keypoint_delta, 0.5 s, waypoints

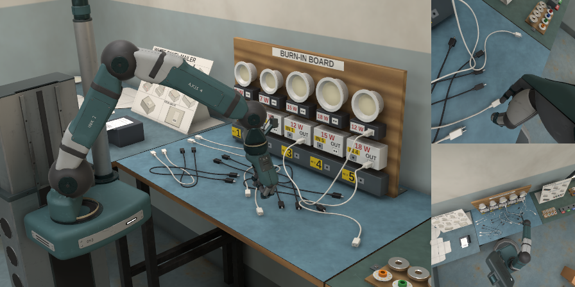R 86 726 1431, -23 82 53, 45 57 -69, 14, tips 16 26 124, 15 68 125, 6 43 74. Base. Camera 802, -2 38 93, 100 5 0

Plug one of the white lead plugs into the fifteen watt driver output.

R477500493580503511517502499t500500500i500500500m500500499 B500500500
